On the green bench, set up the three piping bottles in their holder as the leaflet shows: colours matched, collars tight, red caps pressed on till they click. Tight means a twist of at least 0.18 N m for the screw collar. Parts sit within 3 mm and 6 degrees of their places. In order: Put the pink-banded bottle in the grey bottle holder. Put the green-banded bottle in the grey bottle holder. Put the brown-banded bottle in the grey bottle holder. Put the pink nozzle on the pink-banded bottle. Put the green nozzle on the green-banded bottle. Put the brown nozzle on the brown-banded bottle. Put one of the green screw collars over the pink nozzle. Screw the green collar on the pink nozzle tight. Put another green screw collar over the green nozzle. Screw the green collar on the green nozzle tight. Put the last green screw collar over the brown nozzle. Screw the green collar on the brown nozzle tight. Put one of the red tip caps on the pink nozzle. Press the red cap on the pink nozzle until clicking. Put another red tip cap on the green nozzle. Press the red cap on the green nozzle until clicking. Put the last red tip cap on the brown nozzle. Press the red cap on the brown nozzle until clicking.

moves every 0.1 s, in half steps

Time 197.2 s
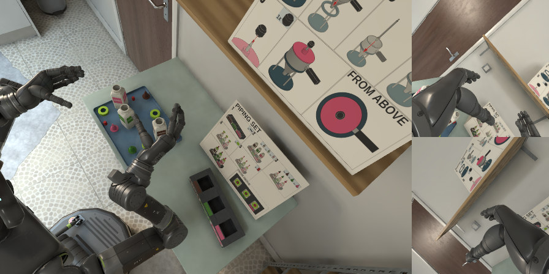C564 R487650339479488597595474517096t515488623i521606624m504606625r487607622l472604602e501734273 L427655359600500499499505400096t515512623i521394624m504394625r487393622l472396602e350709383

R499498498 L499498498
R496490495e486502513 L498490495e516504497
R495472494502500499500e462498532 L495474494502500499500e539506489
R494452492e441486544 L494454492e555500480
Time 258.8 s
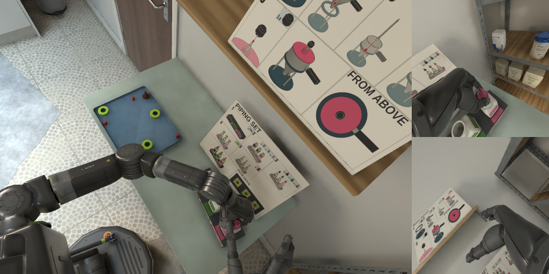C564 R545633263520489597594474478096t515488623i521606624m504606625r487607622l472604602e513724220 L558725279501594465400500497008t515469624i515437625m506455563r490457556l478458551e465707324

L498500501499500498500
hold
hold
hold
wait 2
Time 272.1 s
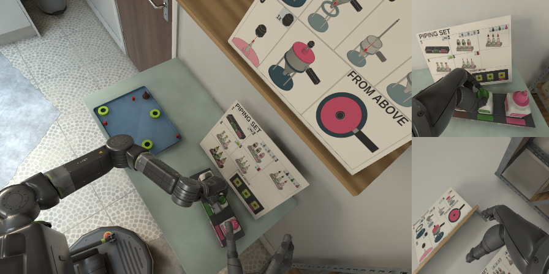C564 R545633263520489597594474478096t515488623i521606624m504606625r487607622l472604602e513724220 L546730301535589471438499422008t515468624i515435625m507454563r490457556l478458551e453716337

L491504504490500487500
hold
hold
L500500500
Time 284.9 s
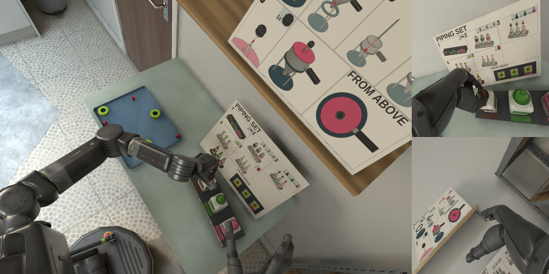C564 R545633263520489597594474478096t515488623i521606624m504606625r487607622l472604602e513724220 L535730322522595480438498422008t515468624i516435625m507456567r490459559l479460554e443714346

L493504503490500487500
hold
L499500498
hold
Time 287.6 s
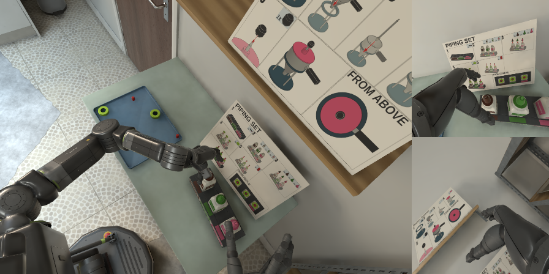C564 R545633263520489597594474478096t515488623i521606624m504606625r487607622l472604602e513724220 L533717324528593476438498422096t515512623i524394624m506395625r490460566l479461559e442709348

hold
hold
L481508511501500502500t499490501i500506501m500506500
L461518524504500505500t499484501i500511501m500511500
L437532541508500507500t500485501i500513501m500512500
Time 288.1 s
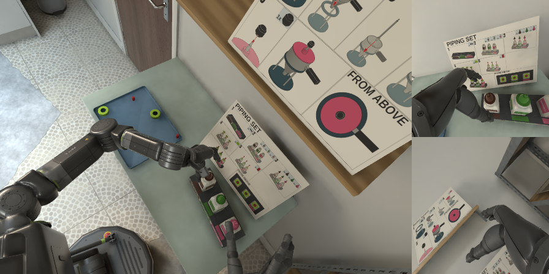C564 R545633263520489597594474478096t515488623i521606624m504606625r487607622l472604602e513724220 L530719326526594477438498422088t515503624i524401625m506400625r490460566l479461559e439710350

L426538549509502509500t500489500i500512500m500512500
L417544555509502509500i500510500m500511500
L415542556509502511500i500504500m500505500e413506537
L415544556509502511500t500497500m501500500
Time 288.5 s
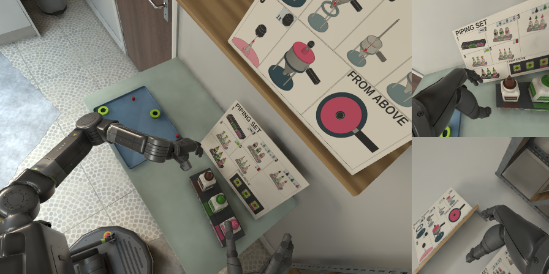C564 R545633263520489597594474478096t515488623i521606624m504606625r487607622l472604602e513724220 L514727336520596482437499422064t515492624i524414625m506413625r490460566l479461559e424714357

L416544553509502511500t500493500i500501500m500501500r500500499l500500499
L415546554509500511500t500499500m500502500r500501500l500500501
L415544556509500511500t500498500i500502500m500503500r500501500l500501500
L415544556509502511500t500503500i500501500m500501500r500500501l500500501
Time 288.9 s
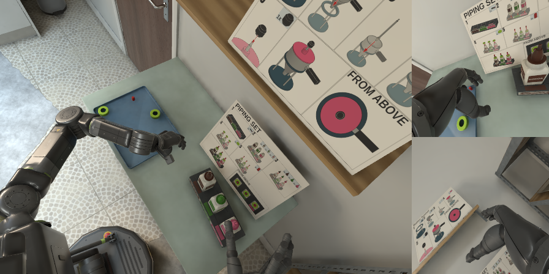C564 R545633263520489597594474478096t515488623i521606624m504606625r487607622l472604602e513724220 L498736347513598488437499422059t515489624i524415626m506414625r490460566l479461560e406714361

L415544556509502511500
L415546554509502511500
L416546553509500511500
L418546552509500511500t500501500
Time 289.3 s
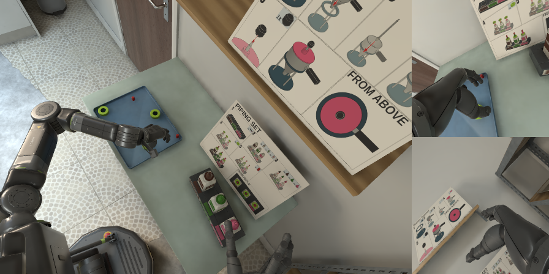C564 R545633263520489597594474478096t515488623i521606624m504606625r487607622l472604602e513724220 L481746359506600494436500423061t515491624i524415626m506415625r490460566l478461560e387710362

L424546550509500511500
L440546538508502507500
L461540524505502506500
L479524512503500503500
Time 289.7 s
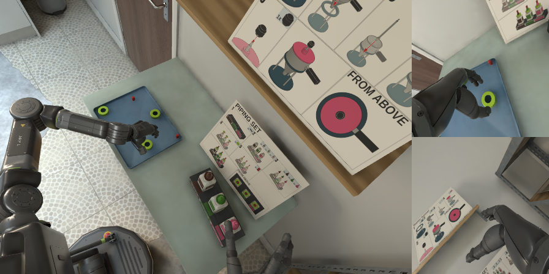C564 R545633263520489597594474478096t515488623i521606624m504606625r487607622l472604602e513724220 L469755367500600499436500424061t515491624i524415626m506415625r490460566l478461560e374705361

L493508503
hold
hold
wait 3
L500496496
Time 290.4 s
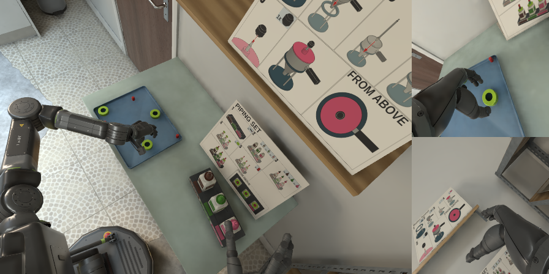C564 R545633263520489597594474478096t515488623i521606624m504606625r487607622l472604602e513724220 L468756368500600500436500423061t515491624i524415626m506415625r490460566l478461560e374705361

hold
hold
hold
L499518498
L499540498
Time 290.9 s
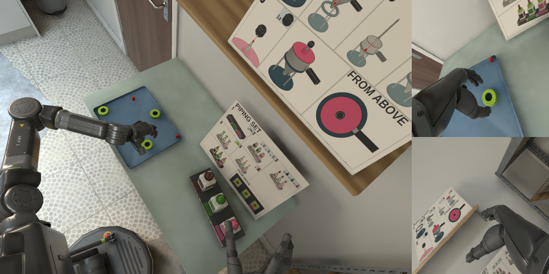C564 R545633263520489597594474478096t515488623i521606624m504606625r487607622l472604602e513724220 L468757367500600500436500423061t515491624i524415626m506415625r490460566l478461560e374705361

L499552498
L499542498
L499524498
L498512496
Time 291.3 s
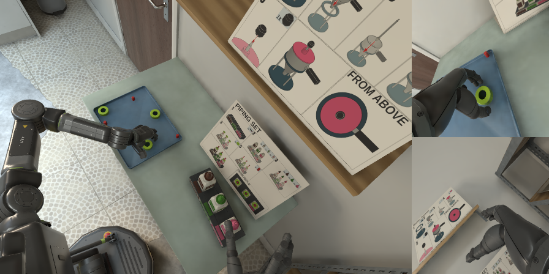C564 R545633263520489597594474478096t515488623i521606624m504606625r487607622l472604602e513724220 L468766367500600500436500423061t515491624i524415626m506415625r490460566l478461560e374708360

hold
hold
hold
Lt500497500i500502500m500503500
Lt500495500i500505500m500505500
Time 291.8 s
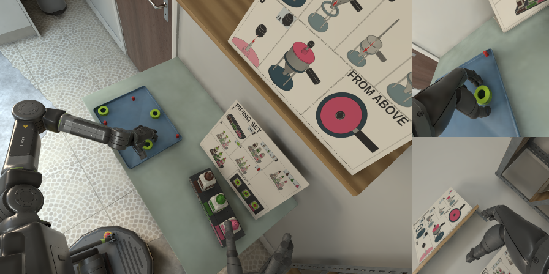C564 R545633263520489597594474478096t515488623i521606624m504606625r487607622l472604602e513724220 L468766367500600500436500423059t515490624i524416626m506416625r490460566l478461560e374708360

Lm500505500
Lt500496500i500505500m500505500
Lt500496500i500505500m500505500
Lt500496500i500505500m500505500
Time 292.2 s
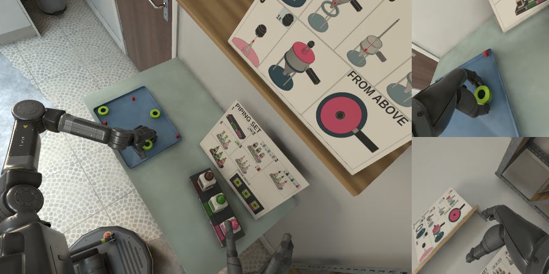C564 R545633263520489597594474478096t515488623i521606624m504606625r487607622l472604602e513724220 L468766367500600500436500423047t515485624i524423626m506423625r490460566l478461560e374708360

Lt500496500i500505500m500505500
Lt500496500i500506500m500505500
Lt500501500i500501500m500502500
Lt501492499i499503499m500503499r500500499l501500499
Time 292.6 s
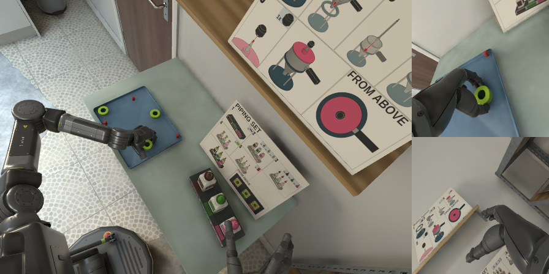C564 R545633263520489597594474478096t515488623i521606624m504606625r487607622l472604602e513724220 L468766367500600500436500423044t515485625i524426626m506426626r490460566l478461560e374708360

Lt501483497i499507498m500506498r500500497l501500497
Lt502476495i499510498m500509497
L501492497500502500500t501478495r500500497l501500497
L501468497500504500500t502478495i499512498m500511497r500500497l501500497
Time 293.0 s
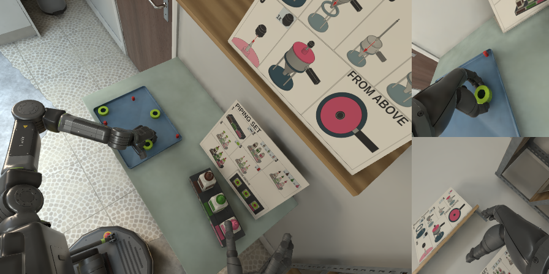C564 R545633263520489597594474478096t515488623i521606624m504606625r487607622l472604602e513724220 L468766367500600500435500424040t515482624i524426625m506426625r490460563l479461557e374708360

L504440494500508500500r500500497
L519418478499518498500r500500497l500500498e504478505
L537412459497526499500r500500497l500500498e523492507
L556422440496532500500e552508509
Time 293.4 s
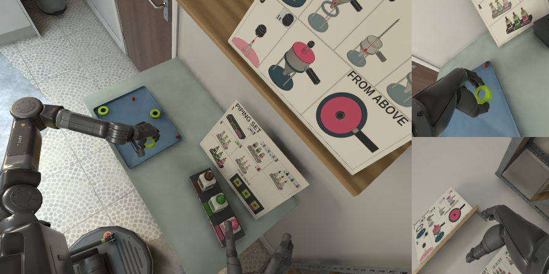C564 R545633263520489597594474478096t515488623i521606624m504606625r487607622l472604602e513724220 L473751363500600499426500432040t515482624i524426625m506427625r490460559l479461554e376705361

L568436428496534500500r500499498l500499498
L578448421496536500500
L578454421497534499500
L579456418497534499500r499499499l500499499
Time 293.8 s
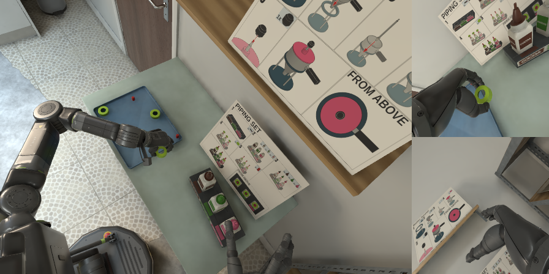C564 R545633263520489597594474478096t515488623i521606624m504606625r487607622l472604602e513724220 L488742348500600496413498451040t515482624i524426625m506427625r490459558l479460552e391710363

L578456419497532499500
L579456418496534500500
L579456416496534500500r500499499l500499499
L578456419497534497500e600494479
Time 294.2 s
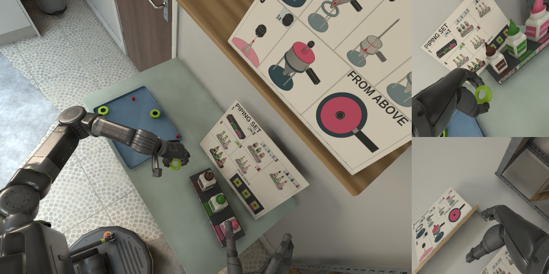C564 R545633263520489597594474478096t515488623i521606624m504606625r487607622l472604602e513724220 L503734333499600494404497472040t515482624i524426625m506427625r490458556l478458551e411713361

L577456417497534497500e598488474
L578456419497532497500e596482470
L579456416497532499500e599484462
L578458419497532499500e596482455
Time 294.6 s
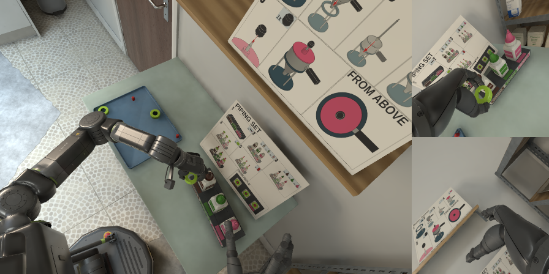C564 R545633263520489597594474478096t515488623i521606624m504606625r487607622l472604602e513724220 L519726317497600492400497494040t515482624i524426625m506427625r490458556l478458551e430710355

L578456419497534497500e593478449
L579454418495534498500
L578458419495534498500
L578456419497534497500
